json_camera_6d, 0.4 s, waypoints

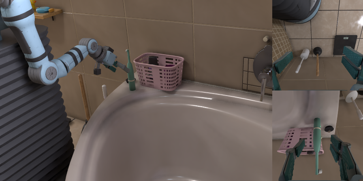R -72 -101 1562, 53 34 77, -75 -23 62, 68. L -508 -137 1730, 10 89 45, -81 -19 56, 120. Camera 740, -10 -89 -45
{"right": {"position": [-0.072, -0.101, 1.562], "rotation": [-0.389, 0.911, -0.140, -0.754, -0.227, 0.617], "gripper": 0.068}, "left": {"position": [-0.508, -0.137, 1.730], "rotation": [-0.581, 0.420, -0.697, -0.807, -0.189, 0.559], "gripper": 0.120}}

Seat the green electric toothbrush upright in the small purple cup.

{"right": {"position": [-0.071, -0.102, 1.563], "rotation": [-0.388, 0.911, -0.138, -0.753, -0.227, 0.618], "gripper": 0.068}, "left": {"position": [-0.504, -0.103, 1.748], "rotation": [-0.581, 0.420, -0.698, -0.808, -0.189, 0.558], "gripper": 0.120}}
